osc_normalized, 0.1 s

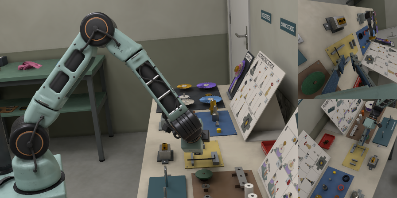R 560 51 70, 38 68 -63, 30 55 78, 23. Base. Camera 131 -1048 646, 23 92 -31, 96 -27 -10

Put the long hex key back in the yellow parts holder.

[-0.020, 0.047, 0.046, 0.085, 0.202, -0.238, 0.18, 0.000, 0.000, 0.000]
